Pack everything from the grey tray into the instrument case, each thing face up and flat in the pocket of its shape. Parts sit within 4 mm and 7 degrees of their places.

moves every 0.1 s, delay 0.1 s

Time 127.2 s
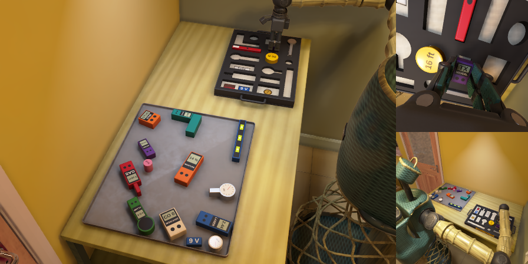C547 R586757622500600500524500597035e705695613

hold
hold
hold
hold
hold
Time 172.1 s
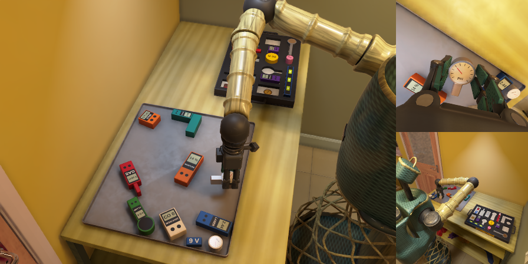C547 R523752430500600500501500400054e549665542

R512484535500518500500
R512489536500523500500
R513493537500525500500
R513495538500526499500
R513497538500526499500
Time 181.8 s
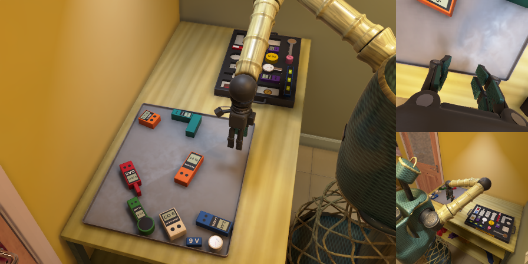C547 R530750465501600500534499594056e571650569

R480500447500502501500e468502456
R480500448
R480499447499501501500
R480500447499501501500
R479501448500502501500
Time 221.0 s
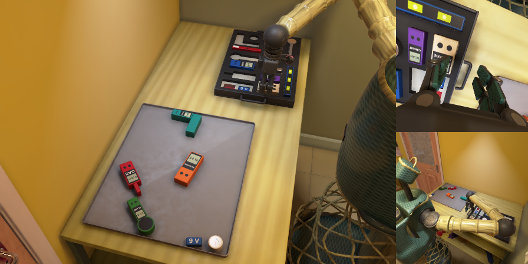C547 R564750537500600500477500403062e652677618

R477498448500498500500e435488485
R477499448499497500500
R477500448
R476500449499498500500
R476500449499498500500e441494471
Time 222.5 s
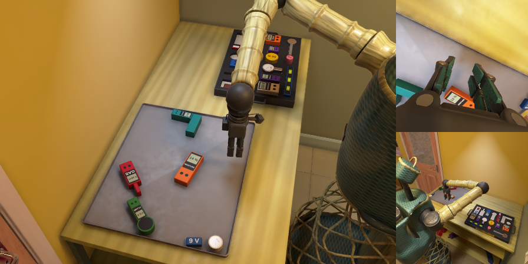C547 R527750454501600501490501400042e563666566

R476499450499498501500
R477500450499497501500
R477500449
R476500450500498501500
R476500450500497501500
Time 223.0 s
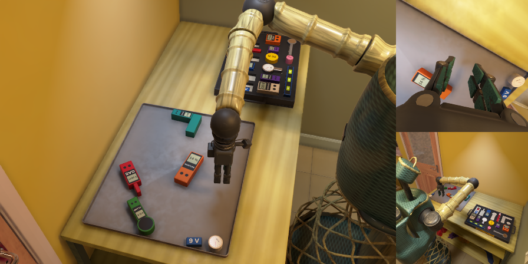C547 R515749427501600500494500400042e547667540

R476501450
R476501450499498500500
R476503451499498500500
R476505452500498501500
R479508456
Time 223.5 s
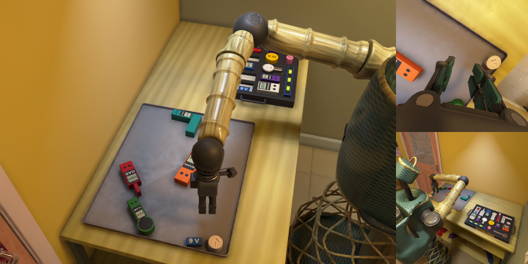C547 R502750399502600500498500400042e538671512

R482510463500499501500
R486513473499499501500
R489515483
R493514492
R498510498
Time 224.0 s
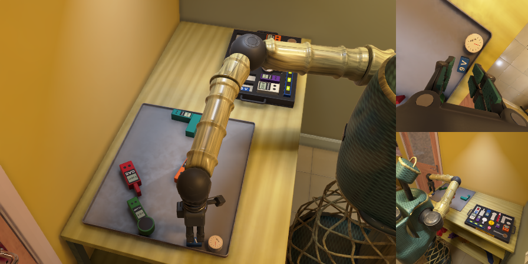C547 R494756381501600500501500400042e535677491

R499505501
hold
hold
hold
hold
hold
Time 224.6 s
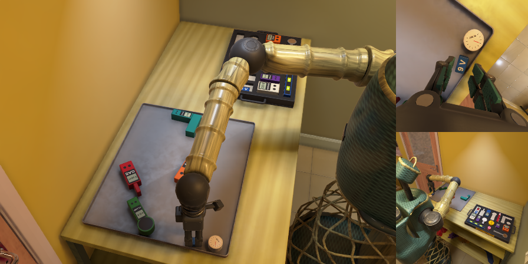C547 R493759380501600500501500400042e535679491

hold
R501500501
hold
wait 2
R500504500
R500508500
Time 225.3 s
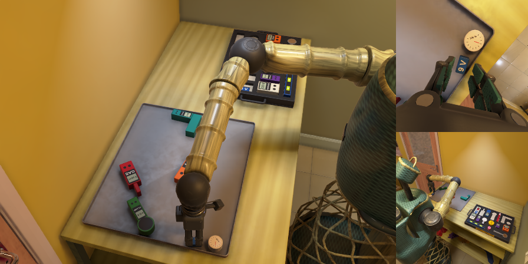C547 R493759380501600500501500400042e535679491

R500512499
R500513499
R500513500
R500510500
R500506500
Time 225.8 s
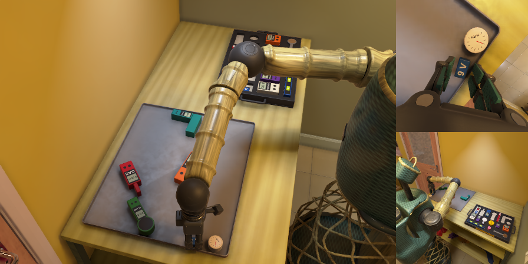C547 R493766380501600500500500400042e535682490

R500503500
hold
R501500500500500500481
R501500500
R500500500
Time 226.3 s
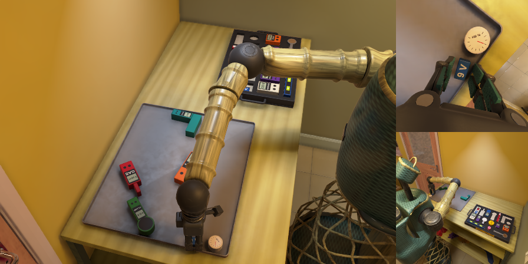C547 R493767380501600500501500400037e534683490

hold
R500499500500500500495
R500493500
R501484501
R502470506
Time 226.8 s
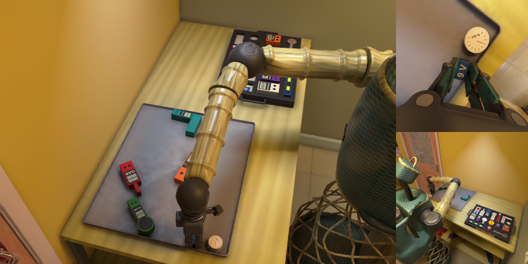C547 R493765380501600500501500400025e535682490

R503460514
R506463530500501500500
R509471543
R511481552500502499500
R512488555500502499500
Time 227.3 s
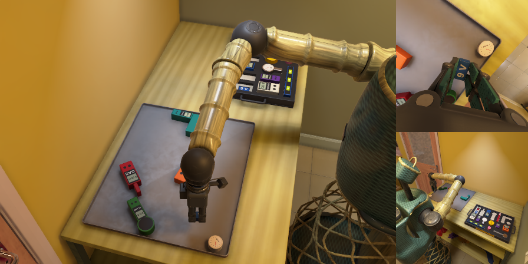C547 R496748395500600500499500400025e537672504

R512494556500502499500
R511497556501502499500
R512499556501503499500e517500552
R512500556e520499552
R512501557500502499500e522499550
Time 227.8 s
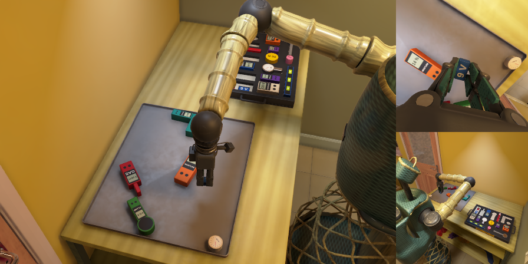C547 R503745425500600500495500400025e544668533

R512500557500503500500e525498550
R512501557e527500548
R512501556501502499500
R512501556501503499500
R511500556
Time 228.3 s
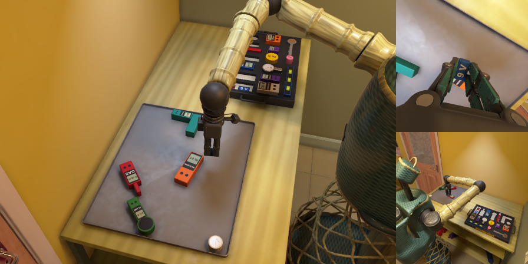C547 R509745455500600500491500400025e558667560

R512500556500502499500
R512500556500503499500e537505542
R512500556501503500500
R511500555501502500500
R511499555501502500500
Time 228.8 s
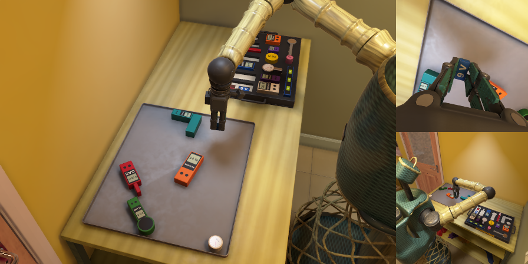C547 R515746486500600500486500401025e578668583

R512499556500502499500
R512500556500503499500e543507531
R511500555e543507528
R511500555501502500500e543506525
R512500555501503500500e544505523
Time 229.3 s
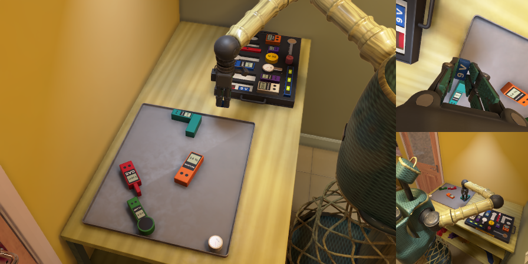C547 R521745516500600499482499402025e601670601

R512501555e542506520
R512503555501502500500e542507518
R511505555501502500500e539509515
R511508552501502500500e537509513
R510513546e530512510
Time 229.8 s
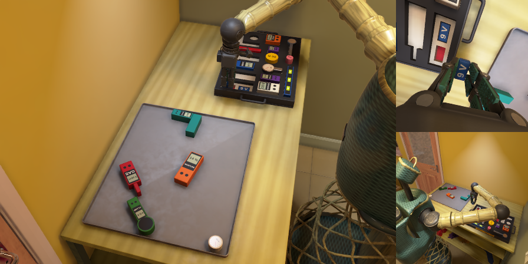C547 R527747546500600500478500402025e625674612

R508518538e524512508
R505521525
R502521513
R501516504
R500510500500501500500
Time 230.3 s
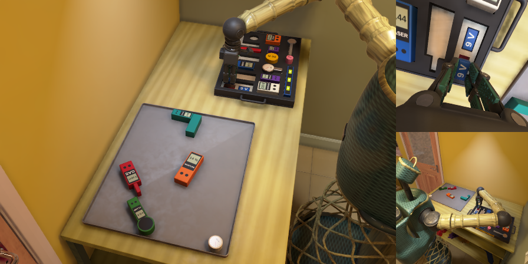C547 R530757561500600500477500403025e636680615

R500505499
R500501499500500500500
hold
hold
hold
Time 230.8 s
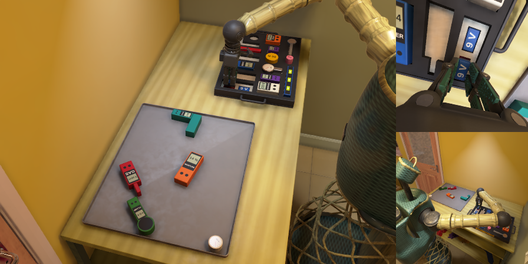C547 R530759561500600500477500403025e636681615

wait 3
R499499498
hold
R500500499
hold
R501501500
R501503500
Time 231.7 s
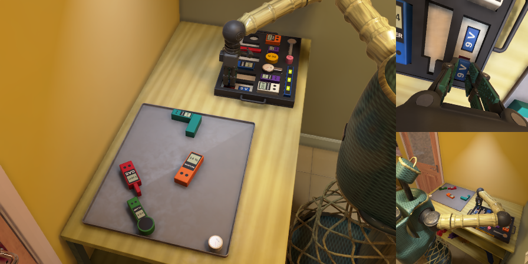C547 R530759561500600500477500403025e635681615

R500504500
R500505500
R500505500
R500505499
R500504499
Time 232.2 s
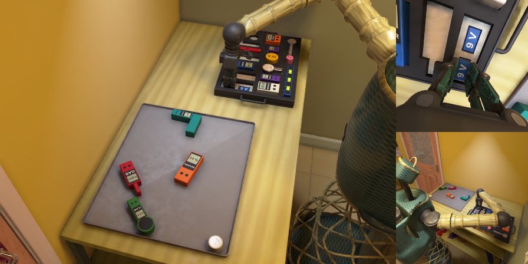C547 R530762561500600500477500403025e635681615

R500505499
R500505500
R500505500
R500504499
R500502499
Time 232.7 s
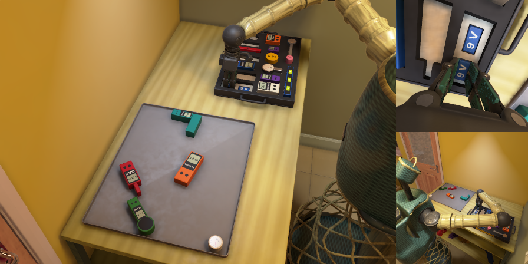C547 R530765561500600500477500403025e635682615

hold
hold
R500499500500500500510
R500499500500500500503
R500498500
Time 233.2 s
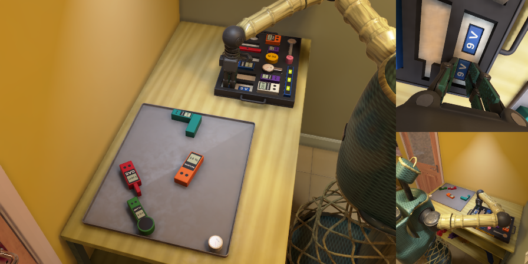C547 R530765561500600500477500403030e635683615

R500495499
R500488499
R500480498
R497476491500501500500
R493475480500502500500
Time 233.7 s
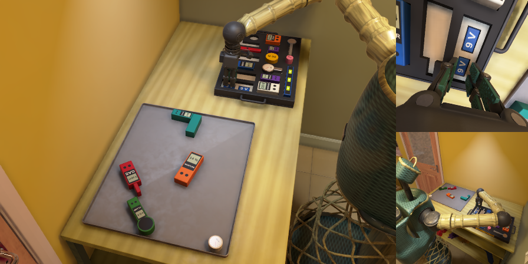C547 R530759561500600500476500403029e635681615

R489479471500505499539e479492494
R487484466500509499500e474492492
R486490465500514500500e471493490
R486493463500518500500e471493490
R486495462500519500500
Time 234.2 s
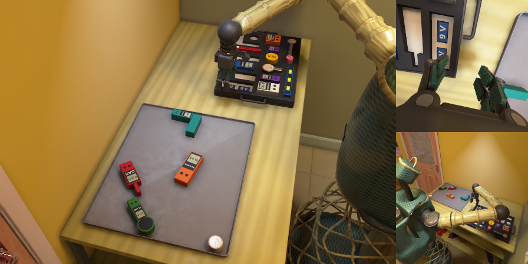C547 R524750545500600500460500408068e624676612

R486497463500519500500
R486498463500519500500
R486499463499519500500
R486500463499519500500e469498484
R486500463500519500500e469498483
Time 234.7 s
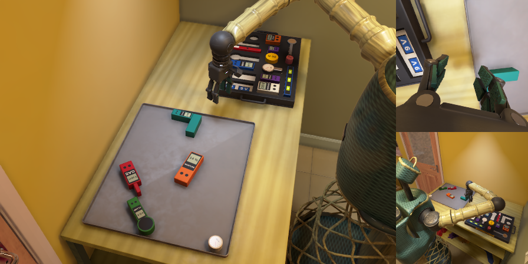C547 R517749525501600500430500429068e607671604

R486500462500519500500e469495481
R485499462500520501500e470494480
R485499463500520501500e470496479
R486500463500519500500
R486500463499519500500
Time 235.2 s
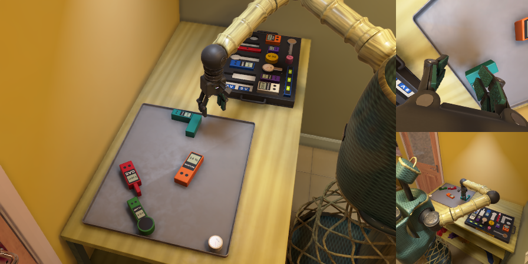C547 R509749504501600500409501459068e590669593

R486500463499519500500
R487499463500519500500
R486499463500519501500
R485500462500519501500e474499474
R486501462500519500500
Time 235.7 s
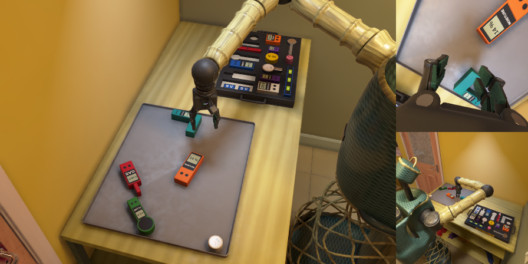C547 R501749484501600500400501494068e574666579

R486502463500519500500
R486502463500520501500
R487502463500519501500
R487504465500518500500
R487506468499516500500
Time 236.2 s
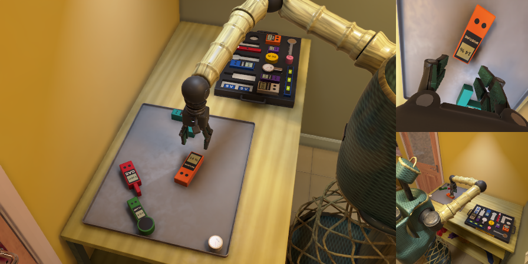C547 R494750464501600500405501530068e561665562

R489508471499511501500
R491509476500506501500
R493511481e489509484
R495512487500501500500
R498512493
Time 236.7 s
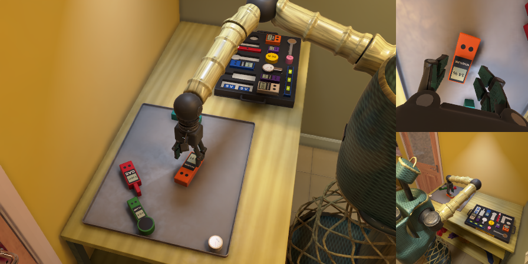C547 R489756451501600500410501544068e552667549

R499509497
R500507499
R500504500
hold
hold
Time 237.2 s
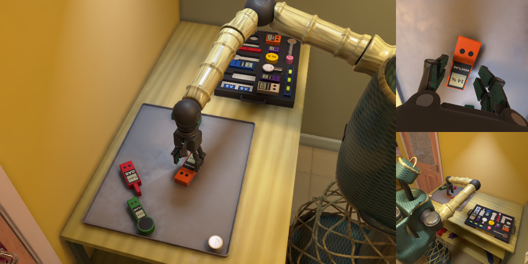C547 R488760450501600500410501544068e550670548

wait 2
R500503499
R501507499
R501512500
R500513500
R500512500
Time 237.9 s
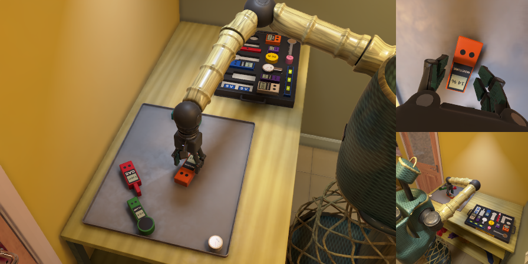C547 R488762450501600500410501544068e550672547

R500510500
R500506500
R500503500
hold
R500500500500500500481
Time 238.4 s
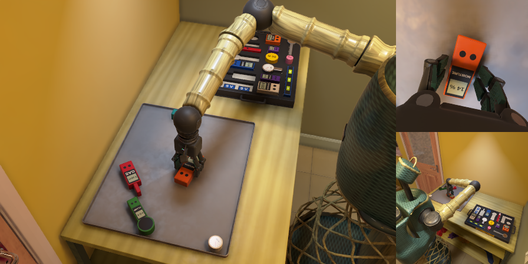C547 R488767450501600500410501544068e549674547

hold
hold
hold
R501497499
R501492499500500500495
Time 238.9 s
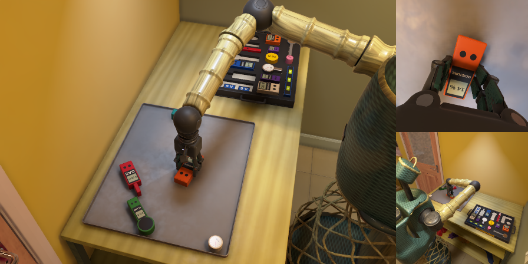C547 R488767450501600500410501544052e549674547

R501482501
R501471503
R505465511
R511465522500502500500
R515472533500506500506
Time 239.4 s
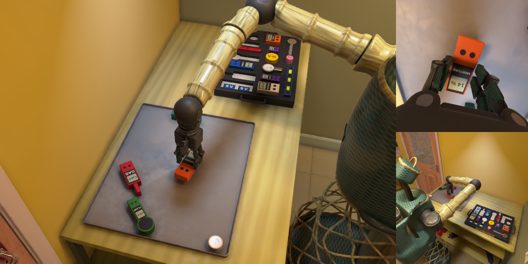C547 R489756452501600500410500544052e552668550

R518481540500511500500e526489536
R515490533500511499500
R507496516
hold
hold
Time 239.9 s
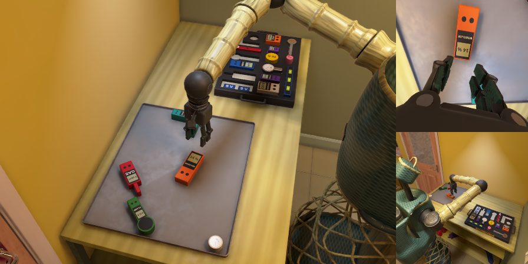C547 R496747468500600499417501556048e563662564

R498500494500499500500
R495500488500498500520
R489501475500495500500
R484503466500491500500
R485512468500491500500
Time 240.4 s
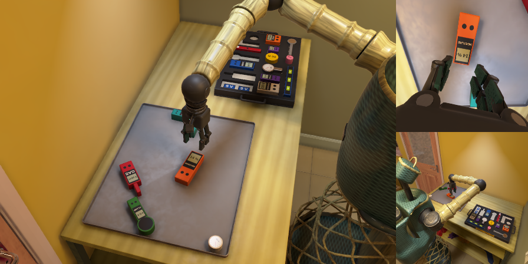C547 R494747462501600500415501553060e559662559

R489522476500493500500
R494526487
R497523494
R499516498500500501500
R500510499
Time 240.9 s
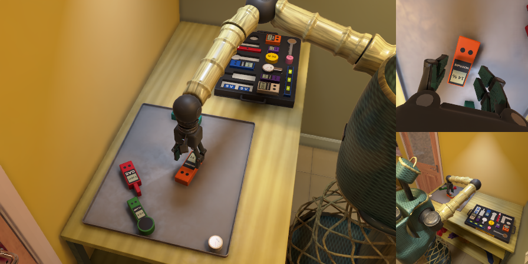C547 R489757451501600500410501544068e551669549

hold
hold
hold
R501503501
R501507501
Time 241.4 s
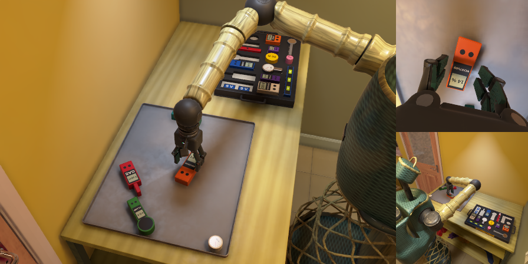C547 R489760450501600500410501543068e551670548

R501511501
R500512500
R500512500
R500510500
R500506500
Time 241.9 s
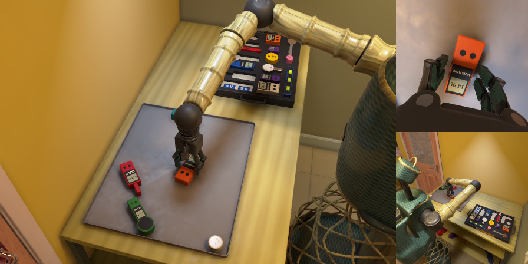C547 R489766451501600500410501543068e550673548

R500503500
hold
R500500500500500500479
hold
hold
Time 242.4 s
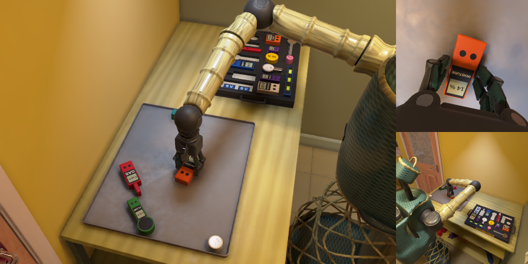C547 R489767451501600500410501543054e550674548

hold
R501497499
R501492499500500500493
R501482501500500500504e503495504
R501471503e505488505
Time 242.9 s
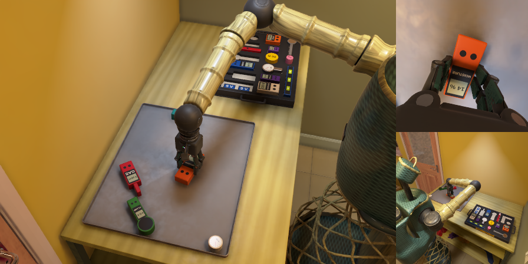C547 R489765451501600500410501543052e550673548

R505465511500501500500
R510466522500502500500
R516472533500506500500
R518480540500511499500
R519486542500515499500
